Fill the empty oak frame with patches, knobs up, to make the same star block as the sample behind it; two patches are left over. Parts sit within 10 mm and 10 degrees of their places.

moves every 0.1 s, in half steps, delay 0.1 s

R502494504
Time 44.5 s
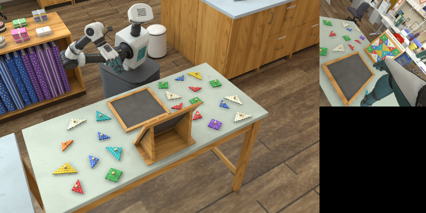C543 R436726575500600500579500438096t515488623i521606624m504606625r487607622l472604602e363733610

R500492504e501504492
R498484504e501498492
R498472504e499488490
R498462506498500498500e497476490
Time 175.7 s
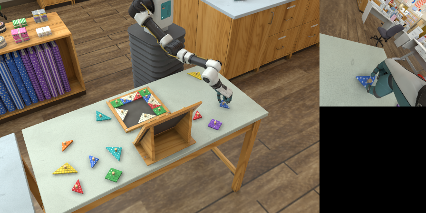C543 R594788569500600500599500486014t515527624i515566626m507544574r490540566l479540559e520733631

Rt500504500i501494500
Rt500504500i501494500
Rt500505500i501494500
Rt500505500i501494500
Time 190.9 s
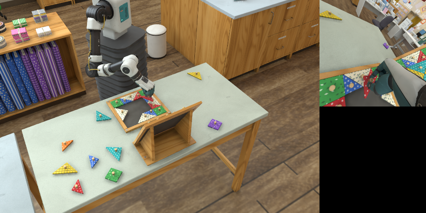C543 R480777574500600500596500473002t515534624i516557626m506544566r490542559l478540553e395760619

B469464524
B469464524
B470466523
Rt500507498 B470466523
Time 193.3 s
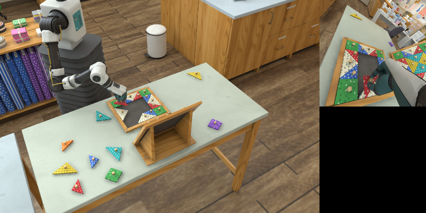C543 R441777564500600500600500499002t515534624i516557626m506544566r490542559l478540553e348760586

hold
R502502504500502500500
R506510506500504500500
R507520508
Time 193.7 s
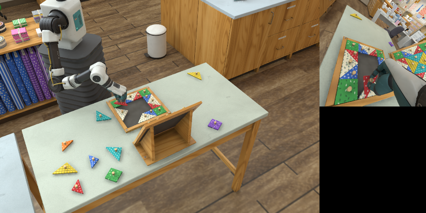C543 R441777564500600500600500498002t515534624i516557626m506544566r490542559l478540553e348760586

R504526506
R502528504
R500526502500502500500
R498522502
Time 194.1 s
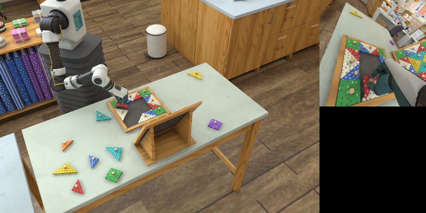C543 R442782565500600500600500497002t515534624i516557626m506544566r490542559l478540553e349762590

R498520502
R498512502
R496506502
R490502501
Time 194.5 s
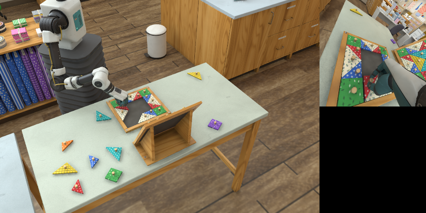C543 R442787565500600500600500496002t515534624i516557626m506544566r490542559l478540553e348763592

R486500501
hold
R496498502
hold
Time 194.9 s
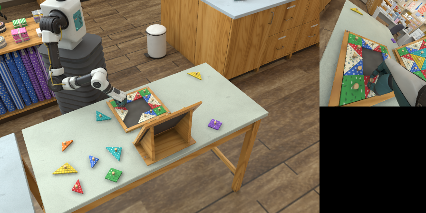C543 R440788565500600500600500496002t515534624i516557626m506544566r490542559l478540553e345762591

hold
Rt501505499i501495499
R498496502t500502500i500498500
R498494502t500499500i500501500
R500492502t500497500i500503500
R500488502t500494500i500504499
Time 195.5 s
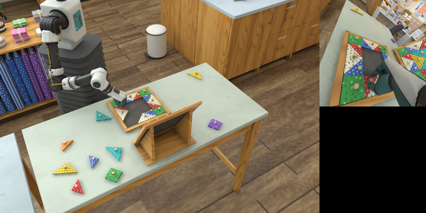C543 R440788565500600500600500496003t515534625i516559627m506544566r490542559l478540553e345762591

R500480500t500486500i499516499m500499503r500500502l500499502
R502468498t500490500i499513499m500498504r500500503l500499504
R503458490500504500500i499509500m500498504r500501503
R510458463500514500500i500501500m500501505r500500502l501500504
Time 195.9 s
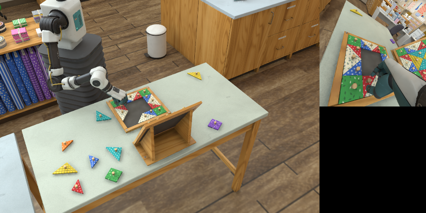C543 R440784564500600500600500496020t515522625i515571625m506543568r490541561l478539555e345761589

R515466433500524500500r500500502l501500502
R522478410500532500500m500500502
R523488402500534500500m500500502r500500502l500500501
R522498408498532500500r500499501
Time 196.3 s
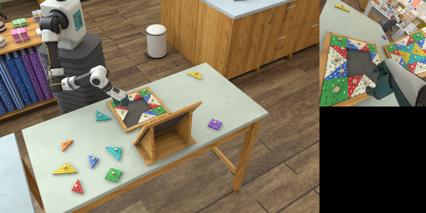C543 R443778552500600501598500481022t515521624i515573626m506543573r490542564l479539559e349757581

R516502419498528500500r500499501
R514502437498524500500r500499501
R509502455498518500500
R505500480
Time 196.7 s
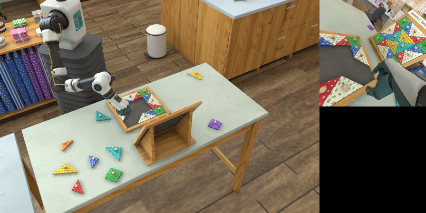C543 R447778534500600501592501461022t515521624i515573626m506543574r490541565l478539559e356753577

R502498496
R500496502
hold
hold
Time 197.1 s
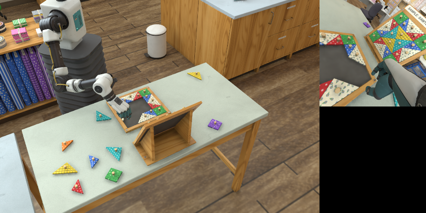C543 R448778531500600500591500458022t515521624i515573626m506543574r490540566l478539560e358753577

B500498500
B500492500
B501483500
B501474500
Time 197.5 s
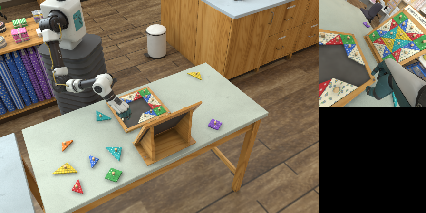C543 R447778530500600500591500458022t515521624i515573626m506543574r490540566l478539560e358753576

B501466500
B502460500
B502457500
B502453500
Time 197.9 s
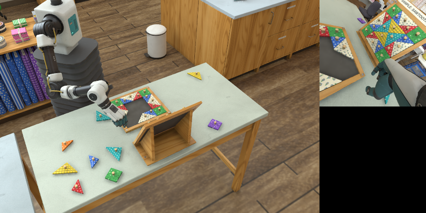C543 R443779514500600500591500458022t515521624i515573626m506543574r490540566l478539560e354753562

B502452500
B502453500
B501456500
B501460501
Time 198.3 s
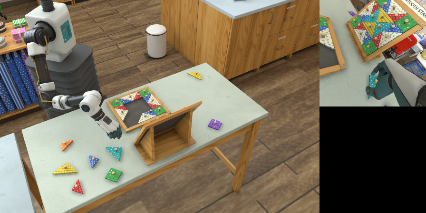C543 R437779494500600500591500458022t515521624i515573626m506543574r490540566l478539560e348753542

B501466501
B501473500
B501480499
B500490500
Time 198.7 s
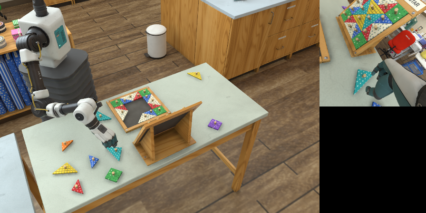C543 R433779481500600500591500458022t515521624i515573626m506543574r490540566l478539560e344753528

hold
hold
hold
hold
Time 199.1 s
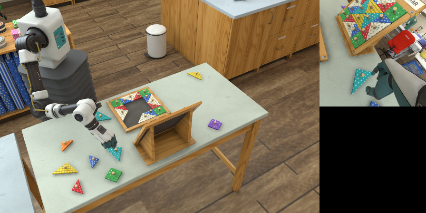C543 R433778481500600500591500458022t515521624i515573626m506543574r490540566l478539560e344753526

hold
hold
hold
hold
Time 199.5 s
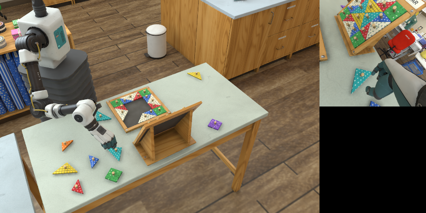C543 R433779479500600500591500458022t515521624i515573626m506543574r490540566l478539560e343753525

hold
R503494486500506500500
R508492465500512500500
R512490441500520500500
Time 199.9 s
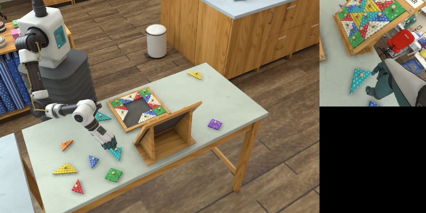C543 R434778478500600500590500456022t515521624i515573626m506543574r490540566l478539560e344753525

R515490425500526500500
R518492415498530500500
R520496412498532500500
R518502417498530500500
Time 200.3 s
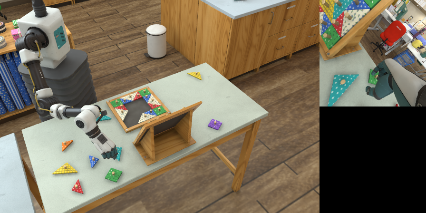C543 R437777461499600500580501440022t515521624i515573626m506543574r490540566l478539560e353748522

R515508429498526498500
R510512447498520498500
R506514468498514500500
R503508486
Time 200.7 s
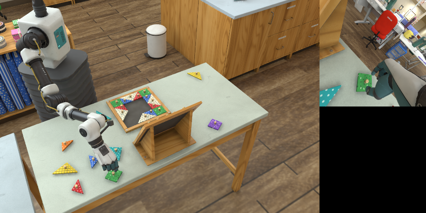C543 R441780448500600501569501427022t515521624i515573626m506543574r490540566l478539560e366740521

hold
hold
hold
R498514502t500506500i500495500
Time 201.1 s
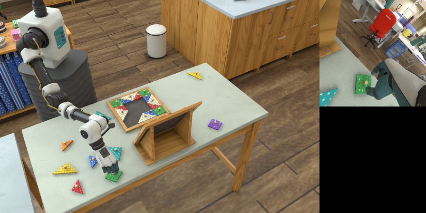C543 R441781446500600500567500426022t515521624i515573626m506543574r490540566l478539560e368738521

R498532504500502500500
R498536504i500495500
R498528504t500505500i500494500
R498516502t500504500
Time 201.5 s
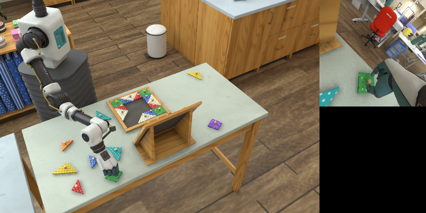C543 R441787446500600500567500425014t515527624i515568626m506543574r490540566l478539560e369739522

R498510504t500505500i500494500
Rt500504500i500494500
Rt500505500i500494500
Rt500500499i501494500
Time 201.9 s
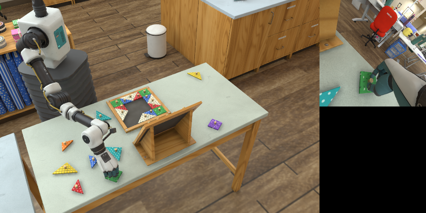C543 R441790446500600500567500425006t515532625i515561626m506543574r490540566l478539560e369739522

Rt500499500i501493500
Rt500502499i500497499
R498494502t501508498i501495497m500500498r500500499l501500499
R498488502t501510498i501496498m500500497r500500497l501500497
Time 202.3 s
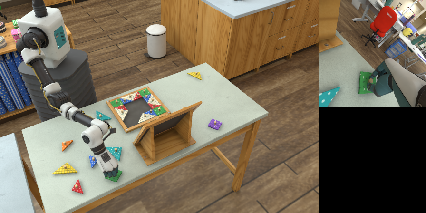C543 R441790446500600500567500425004t515531624i516557626m506543574r490540566l478539559e369739522

R498474504i501495498m500500497
R498458504t501506499m500500497r500500497
R497444520500494498500t500505499i501493498m500500497r500500497l500500498
R495434546500486498500m500500497l500500498
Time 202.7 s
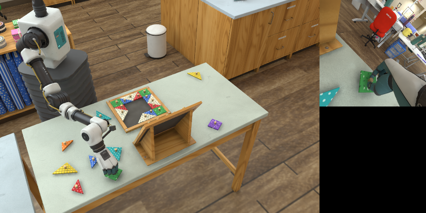C543 R441784447500600500567500426002t515534624i516558626m506544571r490540562l479539557e368739522

R495442575500478500500
R497460598500472500500m500500497r500501498l500501498
R500478610500470500500
R502486616500468500500
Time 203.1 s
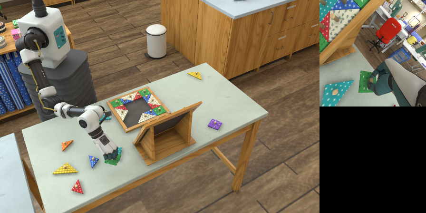C543 R440775463500600499578499437002t515533624i516557626m506544567r490541560l478540554e359746523

R506488614502466502500
R510492616502466502500
R514494615502466500500
R518498615500466500500
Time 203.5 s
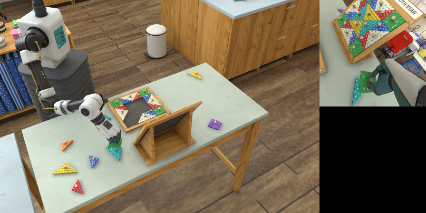C543 R441773486500600499590500457002t515533624i516557626m507544566r490541559l478540554e354753530

R524500613500466500500
R530502612502466500500
R533504608502468500500
R537506606500468500500
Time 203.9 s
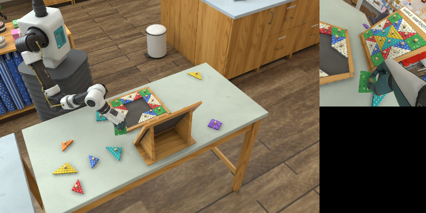C543 R446774509500600500598500480002t515533624i516557626m507544566r490541559l478540554e358759543

R537510600500470500500
R534516592500472500500
R527522572502478500500
R520526551502484500500
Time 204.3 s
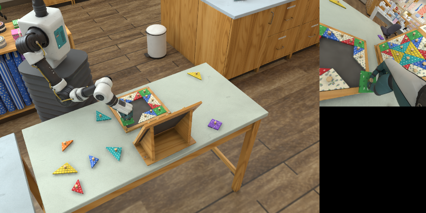C543 R453777528500600500600500501002t515533624i516557626m507544566r490541559l478540554e365761559

R510520525500492500500
R503510512
R498500504
hold
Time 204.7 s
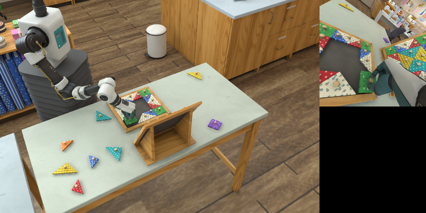C543 R455781533500600500600500506002t515533624i516557626m507544566r490541559l478540554e367761565

hold
R500508500500494500500
R500520500500490500500
R500524500
R500520500
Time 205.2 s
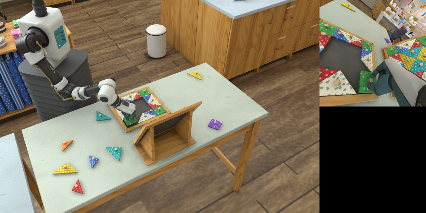C543 R455784533500600500600500510002t515533624i516557626m507544566r490541559l478540554e366761564

R498514500
R498506500
R498500500
R498498498
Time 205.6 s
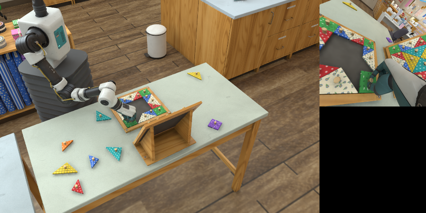C543 R455787532500600500599500510002t515533624i516557626m507544566r490541559l478540554e365762563

R498498498
hold
R498500500
hold
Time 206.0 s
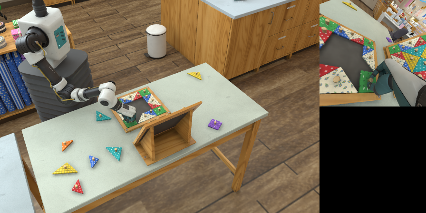C543 R455788532500600500599500510002t515534624i516558626m506544566r490541559l478540554e365762563

R498498500
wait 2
Rt500503499i500497499
R498496500t499500500i499500500
R498494500t500498500i500502500
R498492500t500496500i500504500
R500486502t500490500i500511499m500500502r500500502l500500501
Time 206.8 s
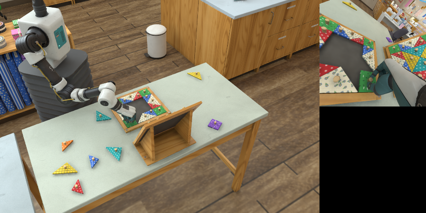C543 R455788532500600500599500510004t515533625i516559626m507544566r490541559l478540554e365762563

R500478504t500489500i499514500m500499503r500500503l500500502
R498466500i499510500m500498504r500500504
R491458491500502500500m500499504l500500502
R475458464500508500500m500501505r500500502
